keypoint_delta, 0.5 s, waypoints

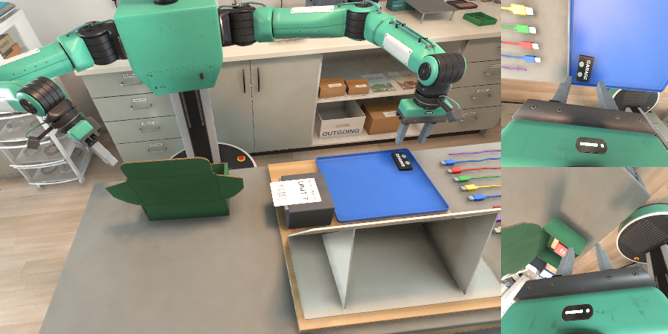R -409 530 574, 44 89 -11, -67 41 62, 41. L 417 552 632, -1 100 -1, -100 -1 -2, 51. Base. Camera 659, -4 71 70, 100 5 0

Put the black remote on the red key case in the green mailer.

R500500500500500500500500500 L501574501505500501496500501 B500500500
